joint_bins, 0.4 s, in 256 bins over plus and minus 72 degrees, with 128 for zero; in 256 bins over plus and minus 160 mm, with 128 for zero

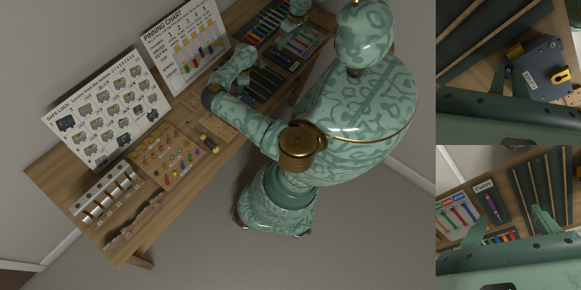R joints 119 69 -118 126 -116 97 -144, 370 -306 1048, 0 0 -100, 17 99 0, 83. L joints 84 0 -101 80 108 -93 152, 425 -58 916, -1 0 -100, -68 73 0, 15. Torso joints 378. Base. Camera 28 653 1950, 25 -37 -89, -78 -63 4

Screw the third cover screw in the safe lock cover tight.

128 128 128 128 128 128 128 192 128 128 128 127 128 128 128 0 128 128 128 128
